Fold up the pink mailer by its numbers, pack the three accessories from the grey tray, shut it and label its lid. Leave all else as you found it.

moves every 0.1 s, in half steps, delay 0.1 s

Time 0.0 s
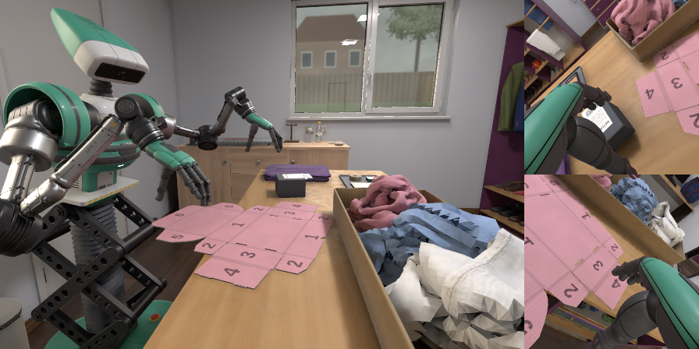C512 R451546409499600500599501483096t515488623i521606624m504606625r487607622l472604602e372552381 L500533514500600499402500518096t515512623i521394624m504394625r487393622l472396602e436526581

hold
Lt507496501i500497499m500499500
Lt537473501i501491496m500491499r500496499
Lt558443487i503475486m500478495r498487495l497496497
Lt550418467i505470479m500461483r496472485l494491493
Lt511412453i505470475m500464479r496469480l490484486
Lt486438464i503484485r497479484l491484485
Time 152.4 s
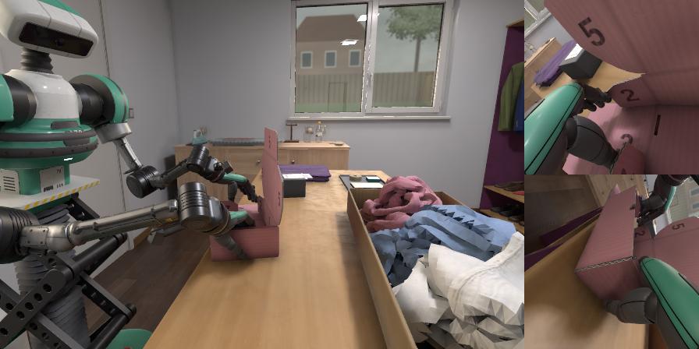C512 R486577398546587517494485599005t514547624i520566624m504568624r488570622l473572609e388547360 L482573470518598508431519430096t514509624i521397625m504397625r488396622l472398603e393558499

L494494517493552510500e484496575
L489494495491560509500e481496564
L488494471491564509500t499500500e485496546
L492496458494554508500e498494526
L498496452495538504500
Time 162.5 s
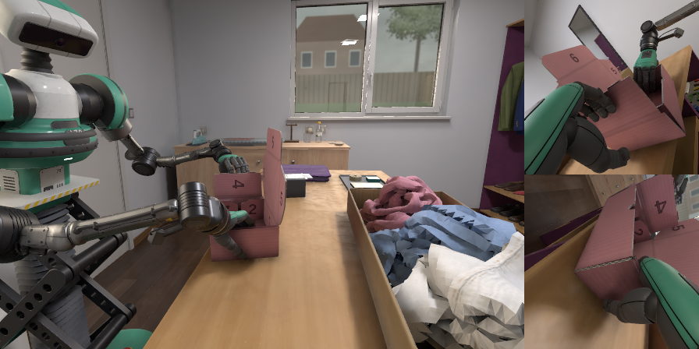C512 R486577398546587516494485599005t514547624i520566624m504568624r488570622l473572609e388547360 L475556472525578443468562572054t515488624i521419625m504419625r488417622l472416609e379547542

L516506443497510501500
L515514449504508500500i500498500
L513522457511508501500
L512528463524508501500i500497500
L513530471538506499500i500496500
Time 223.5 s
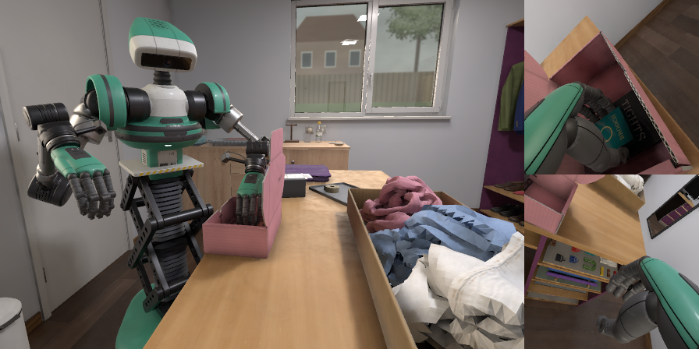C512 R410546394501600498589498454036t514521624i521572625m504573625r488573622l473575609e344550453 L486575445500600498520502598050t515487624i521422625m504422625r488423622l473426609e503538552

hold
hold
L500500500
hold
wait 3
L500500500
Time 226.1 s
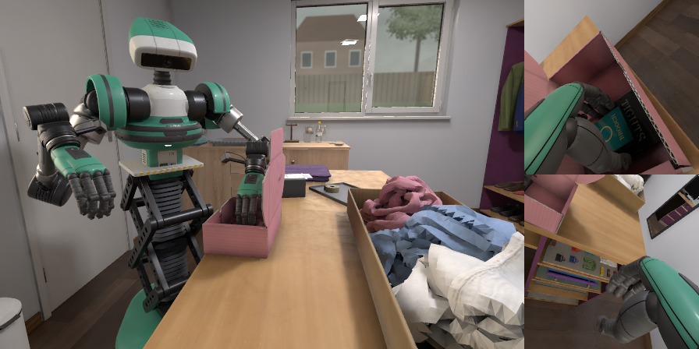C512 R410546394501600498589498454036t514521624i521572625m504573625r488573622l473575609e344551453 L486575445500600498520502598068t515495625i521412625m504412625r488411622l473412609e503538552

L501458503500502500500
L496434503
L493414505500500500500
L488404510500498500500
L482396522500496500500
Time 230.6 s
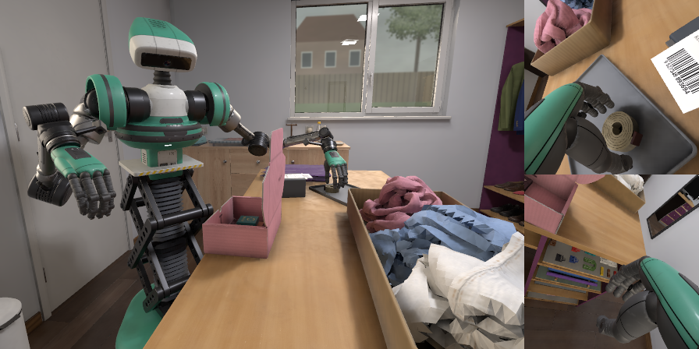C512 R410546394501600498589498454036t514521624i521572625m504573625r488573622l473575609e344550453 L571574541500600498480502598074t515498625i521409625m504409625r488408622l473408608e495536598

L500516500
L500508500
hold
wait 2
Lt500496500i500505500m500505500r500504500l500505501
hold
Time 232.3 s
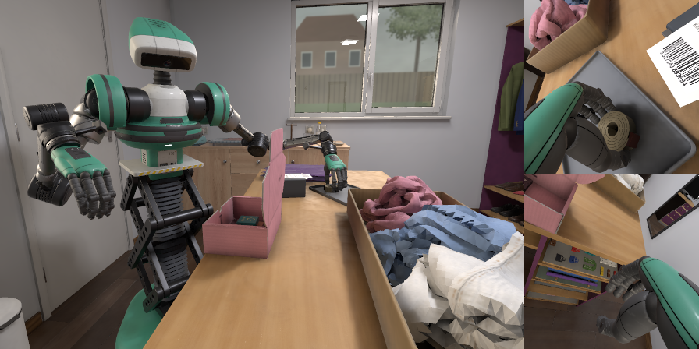C512 R410546394501600498589498454036t514521624i521572625m504573625r488573622l473575609e344550453 L571577541500600499480501598055t515490625i521420626m504420626r488423622l473411609e494537598

Lt500485498i500508499
Lt500484498i500511499m500507499r500502500
hold
hold
L500488500
L498474499
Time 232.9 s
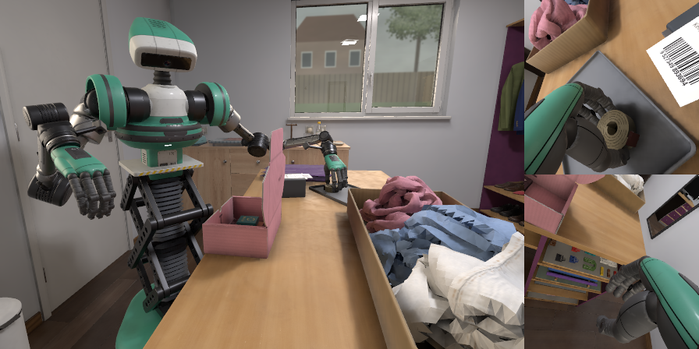C512 R410546394501600498589498454036t514521624i521572625m504573625r488573622l473575609e344550453 L571577541500600499480501598053t515488624i522420625m504420625r488426622l472410609e494537598

L498450499
L495430497
L480418487500496500500
L459416475502494501500
L440418460502490501500
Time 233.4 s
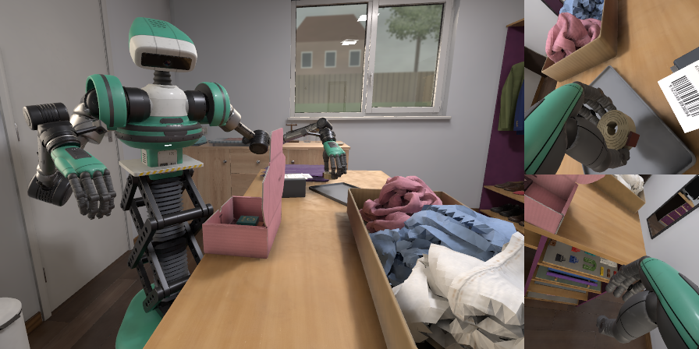C512 R410546394501600498589498454036t514521624i521572625m504573625r488573622l473575609e344550453 L568560538500600498478502598053t515488624i522420625m504420625r488426622l472410609e495534600

L425422446500488500500
L417424442500488500500
L417424442500486500500
L417424442499486502500
L416424441499486502500
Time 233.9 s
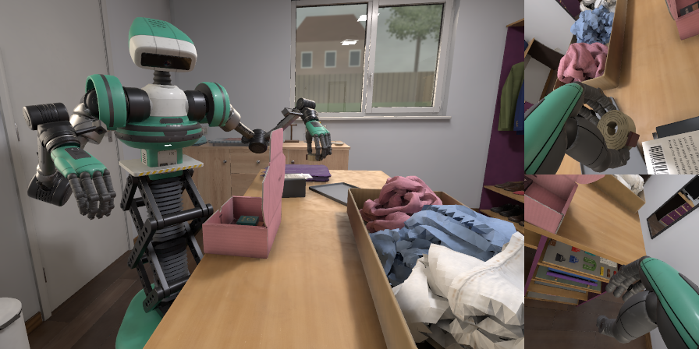C512 R410546394501600498589498454036t514521624i521572625m504573625r488573622l473575609e344550453 L548539524501600499467501594053t515488624i522420625m504420625r488426622l472410609e494533602

L417424442500486500500
L417424442499486502500
L416422441499486502500
L419424443499486502500e557396489
L436438454499488502500e546400490
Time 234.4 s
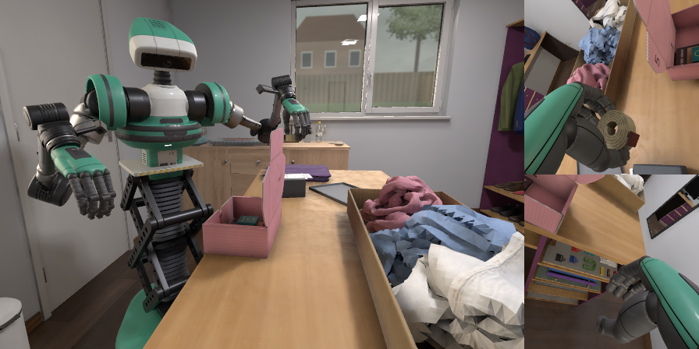C512 R410546394501600498589498454036t514521624i521572625m504573625r488573622l473575609e344550453 L525518507501600499456501590053t515488624i522420625m504420625r488426622l472410609e505520599

L450452466499490502500e532432481
L457458469499492502500e530472455
L453458460497492501500e534504416
L438454441497488501500e538506373
L425456423499484502500e535474361
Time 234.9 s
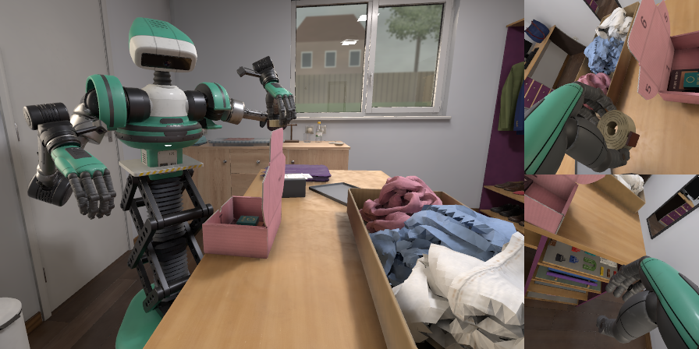C512 R410546394501600498589498454036t514521624i521572625m504573625r488573622l473575609e344551453 L510505496501600499447501585053t515488624i522420625m504420625r488426622l472410609e516506588

L421470408499482502500e522440370
L425484401498480499500e507426380
L426488399498480499500e495416387
L424490398497480501500e481412392
L424490398497480501500e465404397
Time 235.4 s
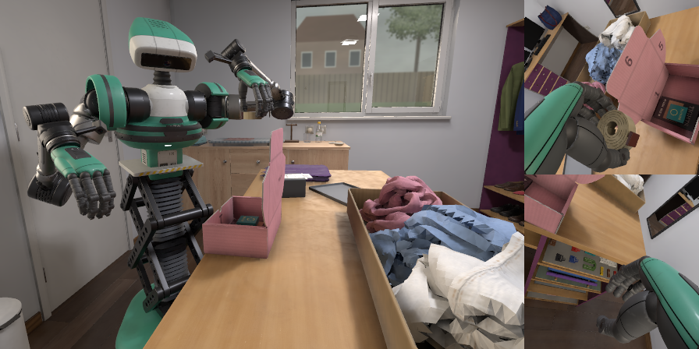C512 R410547394501600498589498454036t514521624i521572625m504573625r488573622l473575609e344551453 L489499471501600500433501574053t515488624i522420625m504420625r488426622l472410609e520491552

L426494399499480502500e452402406
Re500498500 L433502403499482502500e442412416
L451520412497482501500e440432429
L479554426497482501500e458478445
L502582438496484503500e476518454
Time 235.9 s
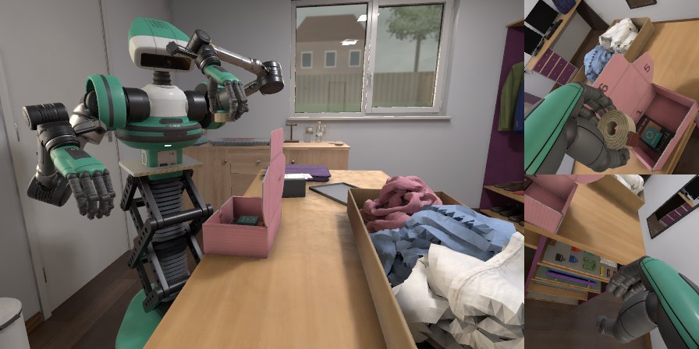C512 R410547394501600498589498454036t514521624i521572625m504573625r488573622l473575609e344551453 L472502445502600500421501561053t515488624i522420625m504420625r488426622l472410609e507467528

L518598444498484504500e486540461
L523604447499484502500e486548461
L519608449497486501500e485550463
L519608449497486501500e480554460
L520608447499484502500e477570461
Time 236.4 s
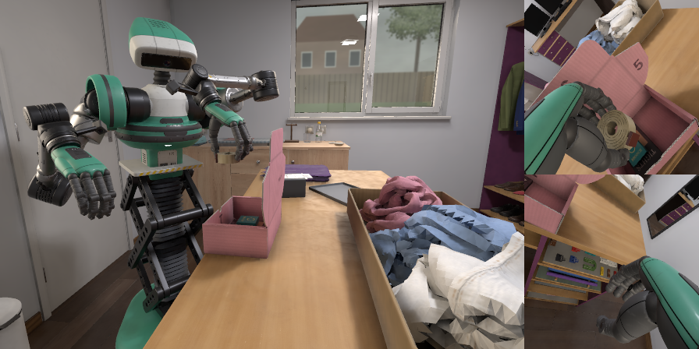C512 R410547394501600498589498454036t514521624i521572625m504573625r488573622l473575609e344550453 L476529430502600500412502548053t515488624i522420625m504420625r488426622l472410609e501476516

L520606452499486502500e471568460
L517606459499488502500e471560469
L513600471499490502500e473552475
L507596486e482550486
L503588495e489546495
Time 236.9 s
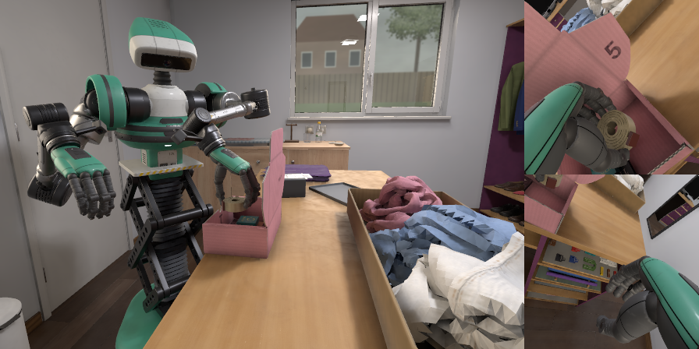C512 R410547394501600498589498454036t514521624i521572625m504573625r488573622l473575609e344551453 L481556420502600500407502537053t515488624i522420625m504420625r488426622l472410609e493491506

L500576500e492540498
L499562502e492532498
L500546500e492524498
L500532500e494516499
L500520500
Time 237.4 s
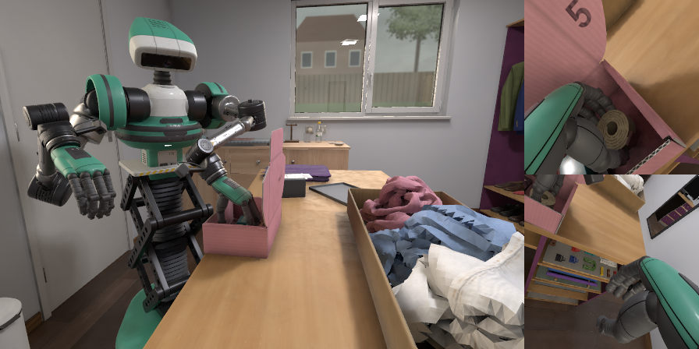C512 R410546394501600498589498454036t514521624i521572625m504573625r488573622l473575609e344550453 L481573419501600500407501538053t515488624i522420625m504420625r488426622l472410609e490501505

L499512502
hold
hold
hold
L502502501t501484498i498510499m501507499
L502506501
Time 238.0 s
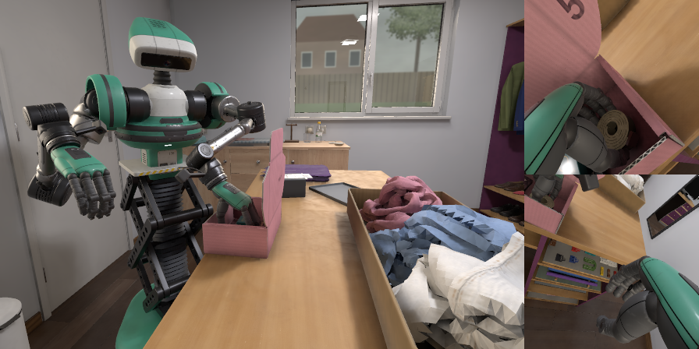C512 R410546394501600498589498454036t514521624i521572625m504573625r488573622l473575609e344550453 L481576419501600500407501538053t515488624i521420625m504420625r488426622l472410609e490502505

hold
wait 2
L498500499t500492499i500505499m501503499
Lt499500500i501500500m500501500
Lt500501500i500499500m500499500r500499500l500499500
Lt500501500i500498500m500498500r500498500l500498499
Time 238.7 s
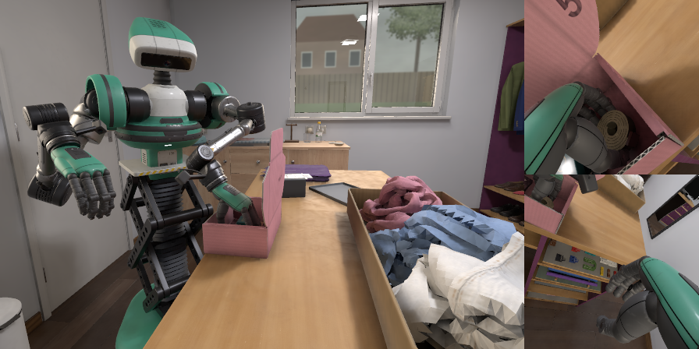C512 R410546394501600498589498454036t514521624i521572625m504573625r488573622l473575609e344550453 L481577419501600500407501538054t515489624i520420625m504420625r488426622l472410609e489503505

Lt500501500i499498500m500497500r500497500l500497499
Lt500502500i499497500m500497500r500496500l500496499
Lt500507500i500492500m500491500r500487500l500493497
Lr500486500l499494497
Li501495500l499496498
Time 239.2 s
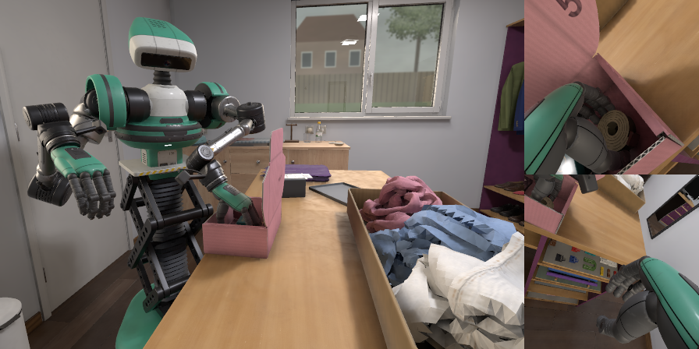C512 R410546394501600498589498454036t514521624i521572625m504573625r488573622l473575609e344550453 L481577419501600500407501538063t515492624i520415625m504415626r488420622l473407608e489503505

Lt500501500l499498499
Ll499499500
Ll499500500
Ll500501500
hold
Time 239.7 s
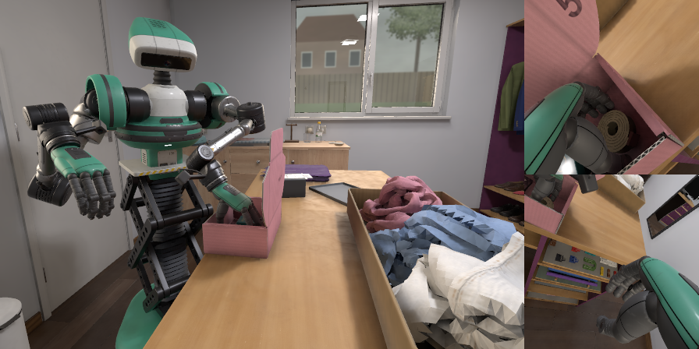C512 R410546394501600498589498454036t514521624i521572625m504573625r488573622l473575609e344550453 L481577419501600500407501538072t515497624i521410625m504409626r488410622l472406608e489503505

hold
L499488502l500502501
L499474502
L499452502l500501501
L496434503l500498500
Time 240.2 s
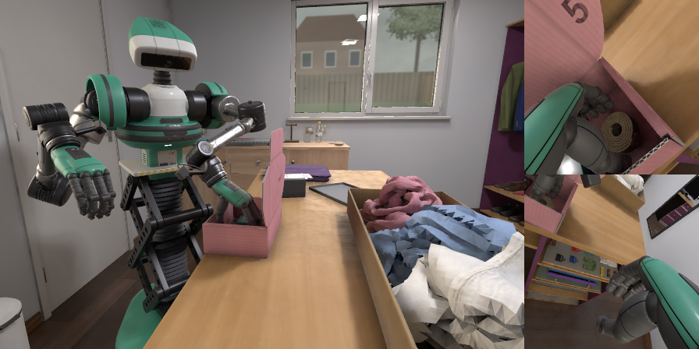C512 R410546394501600498589498454036t514521624i521572625m504573625r488573622l473575609e344550453 L481574419501600500407501538072t515497624i521410625m504409626r488410622l473409609e490502505

L495420506500498500500e513456505
L494416517500496500500
L490430546500492500500
L488450577500488500500
L487466604502484501500e547480544
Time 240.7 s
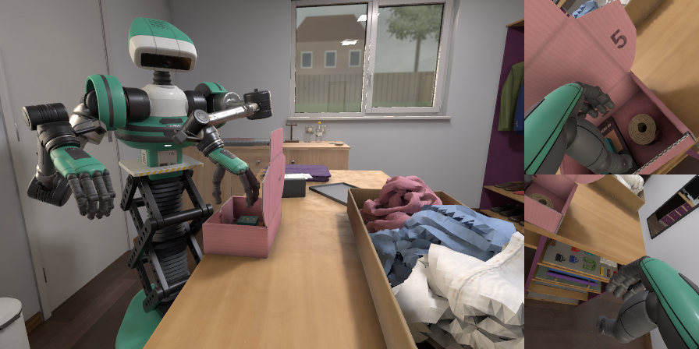C512 R410547394501600498589498454036t514521624i521572625m504573625r488573622l473575609e344551453 L479555424501600499406501534072t515497624i521410625m504409626r488410622l472408608e496492508

L486478619502480501500e545484548
L484480622502478501500e542472550
L484480622502478501500e530438547
L489484622502480501500e517414545
L500486619503480499500e516420551
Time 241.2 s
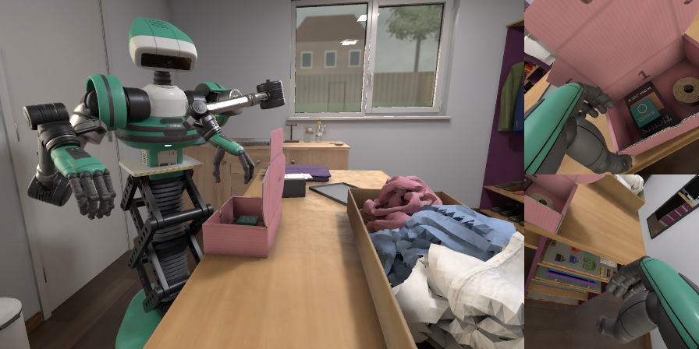C512 R410546394501600498589498454036t514521624i521572625m504573625r488573622l473575609e344551453 L475547458501600498401501515072t515497624i521410625m504409626r488410622l472408608e507483521

L529490605504480502500e525458565
L560496589504480502500e539488583
L586504578502482501500e541504600
L600506572502482501500e538508614
L606508570502482501500e527512615
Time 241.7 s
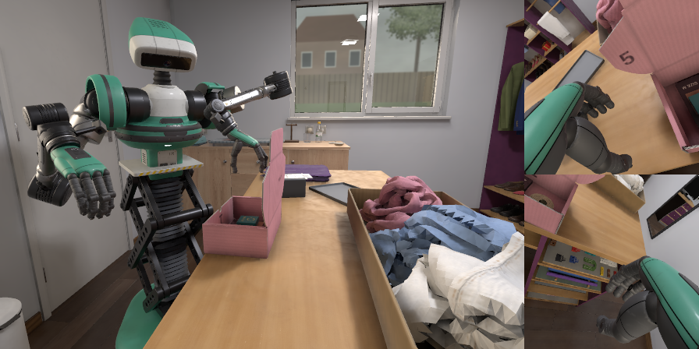C512 R410547394501600498589498454036t514521624i521572625m504573625r488573622l473575609e344550453 L489545483501600499400501498072t515497624i521410625m504409626r488410622l472408608e515472542

L605506567502484501500e517514616
L603506566500484500500e507520614
L605506567501484498500e499530607
L605504567501484498500
L606506565500484500500
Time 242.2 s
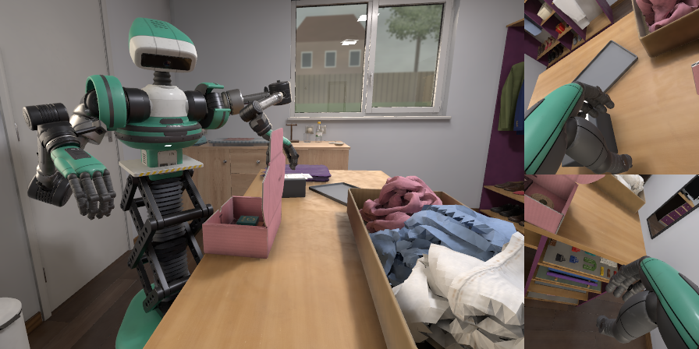C512 R410547394501600498589498454036t514521624i521572625m504573625r488573622l473575609e344551453 L518547502500600500401500483072t515497624i521410625m504409626r488410622l472408608e519478574

L605506567500484500500
L603506566501484498500
L602512559501484498500
L602522548501484498500
L595540529501488498500
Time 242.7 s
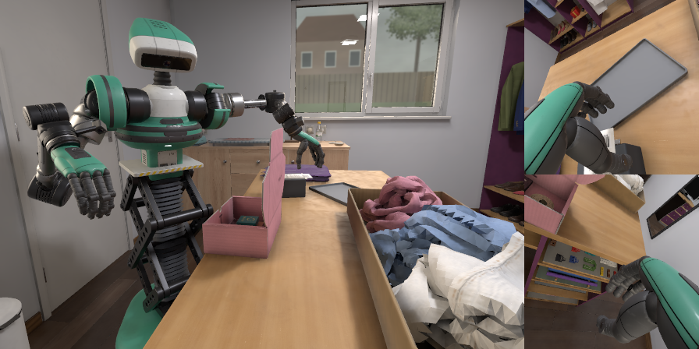C512 R410546394501600498589498454036t514521624i521572625m504573625r488573622l473575609e344551453 L547550519499600500405499468072t515497624i521410625m504409626r488410622l472408608e514487595

L588552509499492497500
L568548499499494497500
L545536496500496500500
L521518495500498500500
hold
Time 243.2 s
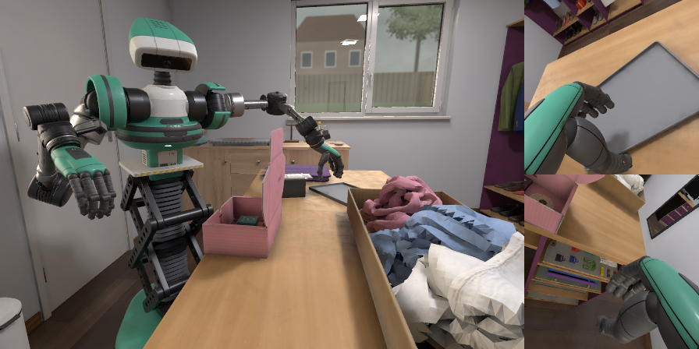C512 R410547394501600498589498454036t514521624i521572625m504573625r488573622l473575609e344551453 L565560522499600500407499462072t515497624i521410625m504409626r488410622l472408608e516488591

hold
hold
L500500500
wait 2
L501500498
hold
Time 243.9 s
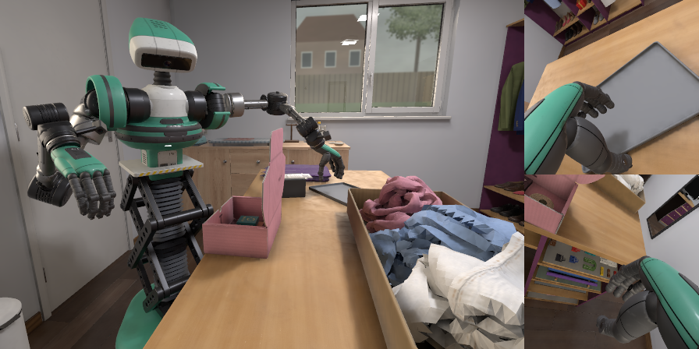C512 R410546394501600498589498454036t514521624i521572625m504573625r488573622l473575609e344551453 L566561521500600500407500462072t515497624i521410625m504409626r488410622l472408608e516488590

L500500500
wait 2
L498504499t500494500i500506500m500505500r500505500l500509501
L495512497t500489500i500511500m500511500r500510500l500515501
L492520494t500488500i500512500m500512500r500511500l500514501
L490526493t500489500i500512500m500512500r500512500l500512500
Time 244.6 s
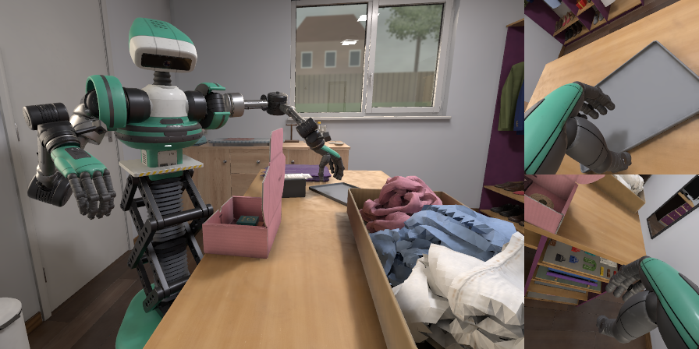C512 R410546394501600498589498454036t514521624i521572625m504573625r488573622l473575609e344551453 L565563521500600500407500462062t515492624i521415625m504414626r488414622l473417609e517488590

L488528492t500490500i500512500m500513500r500512500l500505500
L490526493t500491500i500507500m500508500r500511500l500505500
L491522495t500492500i500505500m500506500r500506500l500503500
L495518497t500497500i500503500m500503500l500503500
L498516499t501500500i500501500
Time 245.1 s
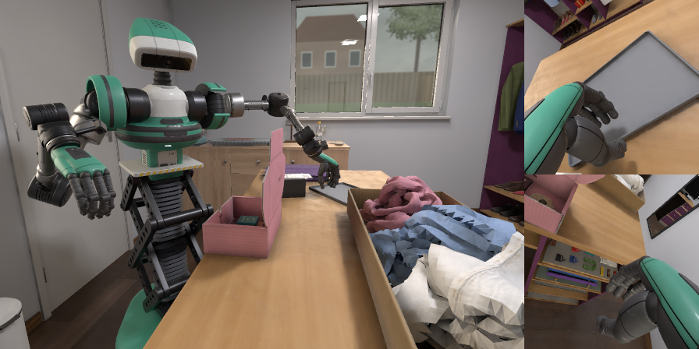C512 R410546394501600498589498454036t514521624i521572625m504573625r488573622l473575609e344551453 L563570519500600500407500462031t515476624i521430625m504430626r488431622l472428609e518490587

L500514500501500498500t501495499i500504499m500503499
L500512500t500498500i500501500m500500499
L500512500
L500512500m500499500
L500512500
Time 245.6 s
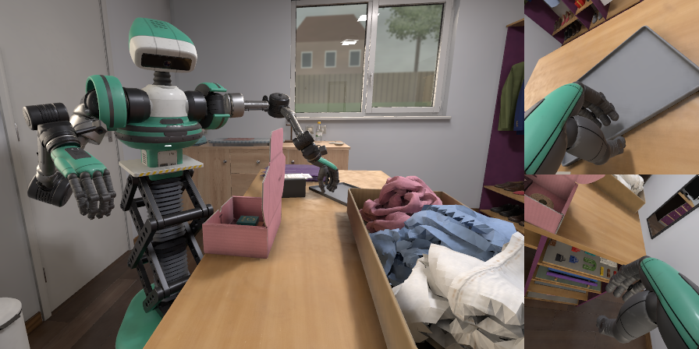C512 R410546394501600498589498454036t514521624i521572625m504573625r488573622l473575609e344551453 L562574519500600500407501462025t515473624i521433625m504433625r488432622l472430609e518491585

L500512500
L500512500
L500512500
L500512500
L500508500
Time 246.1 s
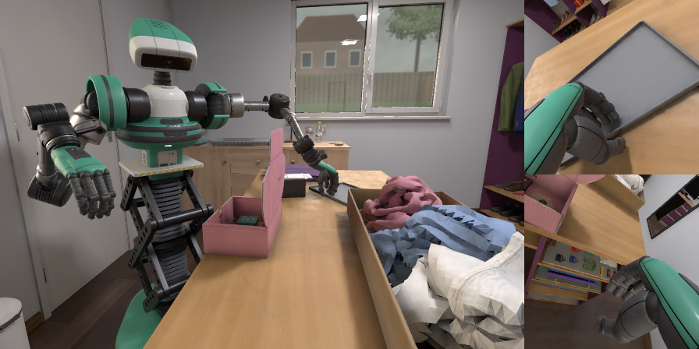C512 R410546394501600498589498454036t514521624i521572625m504573625r488573622l473575609e344551453 L562577519500600500407500462026t515473624i521433625m504432625r488432622l472430609e519491584

L499506502
hold
hold
Lt500495500i500504500m500504500r500506500l500505500
hold
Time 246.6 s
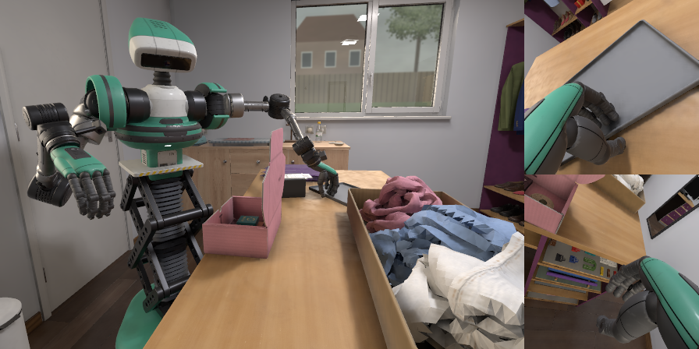C512 R410546394501600498589498454036t514521624i521572625m504573625r488573622l473575609e344551453 L562578519501600500407501462026t515473624i521434625m504433625r488432622l472430609e519492584

Lt500495500i500505500m500504500r500506500l500505500
Lt500495500i500506500m500504500r500506500l500505500
Lt500496500i500506500m500504500r500506500l500505500
Lt500495500i500507500m500505500r500506499l500505500
Lt500495500i500508499m500505500r500506499l500505500
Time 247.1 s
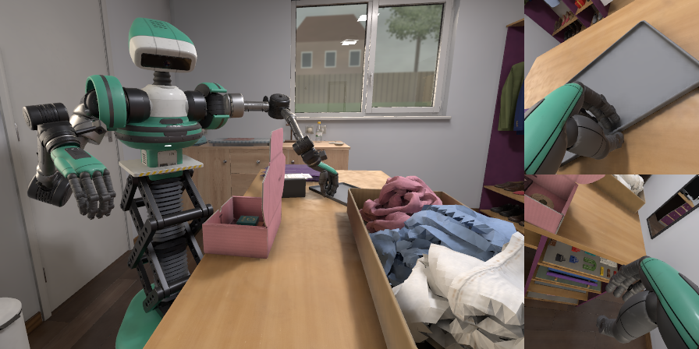C512 R410546394501600498589498454036t514521624i521572625m504573625r488573622l473575609e344551453 L563578519501600500407501462013t515466625i521437626m504439625r488442622l472439609e519492584

Lt500495500i500509499m500505500r500506500l500505500
Lt500497500i500508499m500505500l500505500
Lt500500499i500507499m500505500r500499500l500505500
Lm500505500r500499499
Lt501488496i500505498m500501499r500503499l500504500
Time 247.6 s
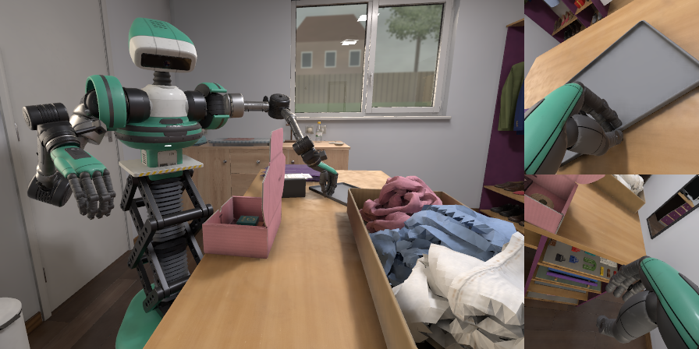C512 R410546394501600498589498454036t514521624i521572625m504573625r488573622l473575609e344551453 L563578519501600500407501462002t515463625i521447626m504446626r488446622l472446609e519492584

Lt502477492i499508496m500502498r500502499
Lt503470488i499511495m500503497r500503499
Lt503473489m500505497r501504498
Li499513495m501506497r501504498
Li499513494
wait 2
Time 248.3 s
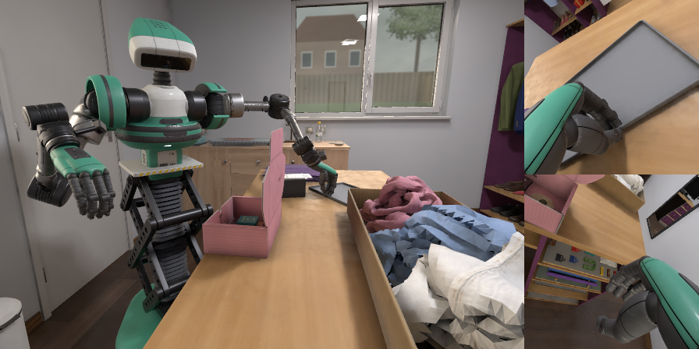C512 R410546394501600498589498454036t514521624i521572625m504573625r488573622l473575609e344551453 L562578519501600500407501462000t515460624i521447625m505446625r488446621l472449609e519492584

L508506502499502502500
L516506504
L524506506502504501500
L531506505502506501500
L539506507500508500500
L542506510500508500500
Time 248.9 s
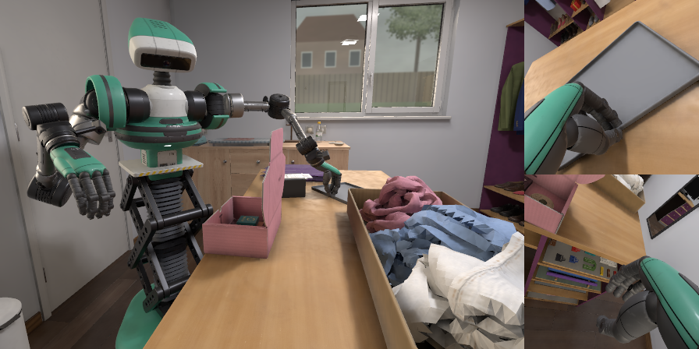C512 R410546394501600498589498454036t514521624i521572625m504573625r488573622l473575609e344551453 L566578519501600500406501465000t516460624i521447625m505447625r488447621l472450609e519492584

L550506517500510500500
L558506523500512500500
L561506531502514501500
L559506539502516501500
L554506548499518502500
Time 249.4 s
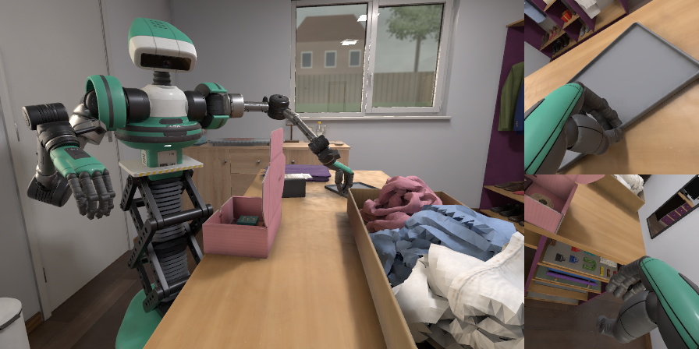C512 R410546394501600498589498454036t514521624i521572625m504573625r488573622l473575609e344551453 L580578523501600500403501476000t516460624i521447625m505447625r488448621l472450609e518493585

L550506557500516500500
L541506564500516500500
L533506567500516500500
L524506571500514500500
L519506573502514501500
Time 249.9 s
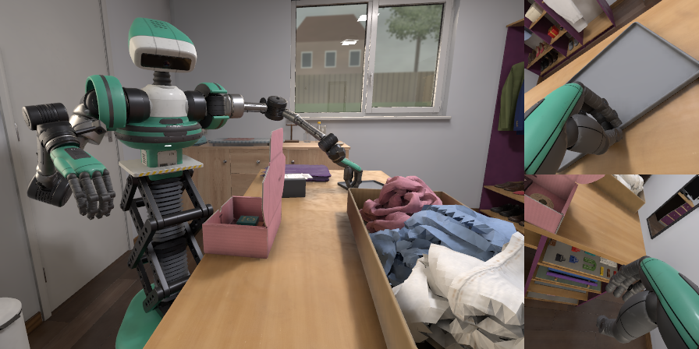C512 R410546394501600498589498454036t514521624i521572625m504573625r488573622l473575609e344551453 L592578537500600499400500491000t516460624i521447625m505447625r488448621l472450609e515494594

L514508574502514501500
L509508574500512500500
L505508574500512500500
L502508571502510501500
L498508562501508503500
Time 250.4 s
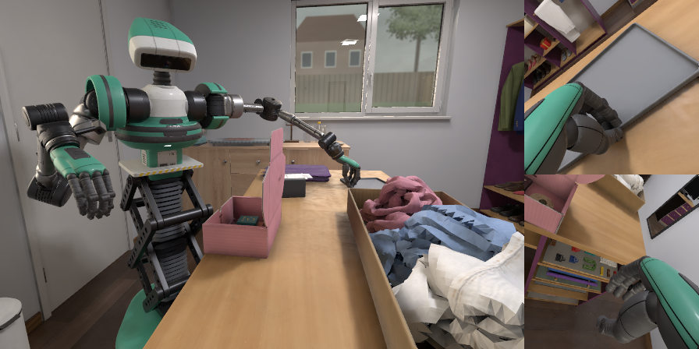C512 R410546394501600498589498454036t514521624i521572625m504573625r488573622l473575609e344551453 L596578555501600499400501504000t516460624i521446625m505447625r488448621l472450609e509494605

L496508552501506503500
L497508546502506501500
L496508543502506501500
L494508542502504501500
L496508538502504501500
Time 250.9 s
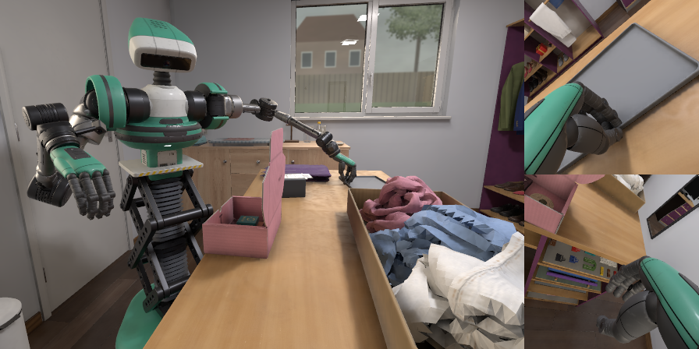C512 R410547394501600498589498454036t514521624i521572625m504573625r488573622l473575609e344551453 L596578568501600499401501510000t516460624i521446625m505447625r488448621l472450609e504495611

L497508532501504503500
L497508523
L497508514t501476489r500501499
L498508508
hold
